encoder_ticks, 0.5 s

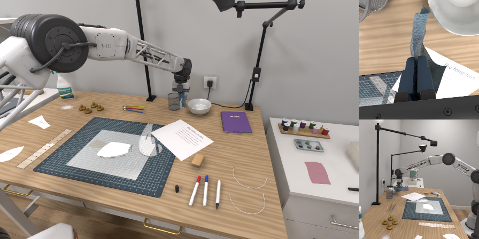R joints -26 11 45 59 0 65 -21, 883 419 133, 0 0 -100, 73 -68 0, 2. Camera 384 -425 624, 41 73 -55, 86 -51 -3
1753,2175,2560,2718,2049,2790,1808,2

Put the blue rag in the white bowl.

1789,2312,2486,2600,2047,2842,1774,4
